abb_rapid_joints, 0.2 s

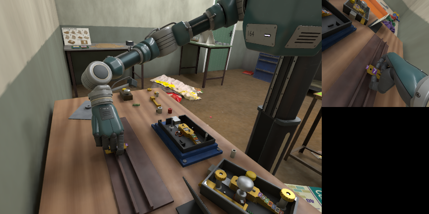R joints 64 7 -81 51 102 -64 -75, 555 118 14, 0 0 -100, -30 95 0, 13, tips 17 27 106, 17 66 108, 7 44 65, -10 41 58, -21 40 52. Torso joints 813. Base. Camera 508 532 361, -17 -88 -45, -98 17 4
MoveAbsJ [63.5,6.6,-81.2,51.4,102.2,-63.7,-74.9], vmax, fine, tool0;
g_MoveTo 12.9;
Set_thumb [17.1,26.9,106.4];
Set_index [17.4,65.7,107.9];
Set_middle [6.5,44.0,65.3];
Set_ring [-9.6,40.7,57.7];
Set_little [-21.1,39.8,52.4];
Set_torso [813.0];
Set_base [0.0,0.0,0.0];

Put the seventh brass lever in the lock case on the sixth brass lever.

MoveAbsJ [65.1,9.1,-82.4,56.6,102.7,-62.5,-70.2], vmax, fine, tool0;
g_MoveTo 0.0;
Set_thumb [17.6,31.9,104.3];
Set_index [18.7,57.6,104.5];
Set_middle [6.5,44.5,63.6];
Set_ring [-9.8,40.8,57.3];
Set_little [-20.7,39.8,51.9];
Set_torso [814.3];
Set_base [-0.1,-0.1,0.0];
